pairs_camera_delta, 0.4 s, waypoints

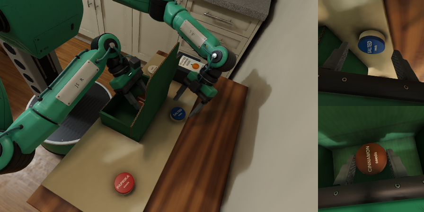R -60 -22 625, 47 73 50, -44 68 -59, 56. L 95 0 663, -51 72 47, 58 70 -42, 80. Base. Camera 578, 13 -59 -80

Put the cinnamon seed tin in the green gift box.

R: position x=+6 y=+33 z=+36 rotation rx=+0.0 ry=+0.1 rz=-0.2 grip=-3 | L: position x=-15 y=+23 z=+15 rotation rx=+0.1 ry=-0.4 rz=-0.4 grip=-3 | base forward=+0 left=+0 turn_left=+0.0
